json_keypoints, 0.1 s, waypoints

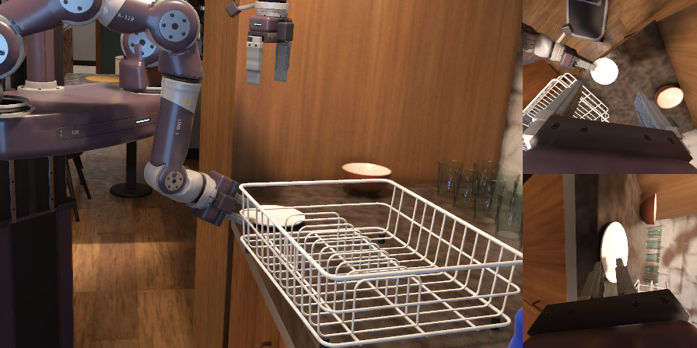R 320 214 26, 32 82 -47, 17 44 88, 24. L 293 293 302, 0 0 -100, 0 100 0, 94. Camera 994 -825 454, -51 82 -26, 84 54 6
{"right": {"points": [281.4, 115.2, 83.3, 315.9, 204.0, 7.1, 323.5, 223.4, 45.9]}, "left": {"points": [293.1, 293.6, 421.8, 292.9, 350.4, 301.7, 292.9, 236.4, 301.9]}}

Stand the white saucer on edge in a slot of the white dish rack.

{"right": {"points": [285.9, 128.1, 84.6, 320.9, 216.2, 7.8, 328.2, 235.9, 46.4]}, "left": {"points": [292.9, 292.9, 421.7, 292.8, 349.8, 301.7, 292.8, 235.8, 301.7]}}
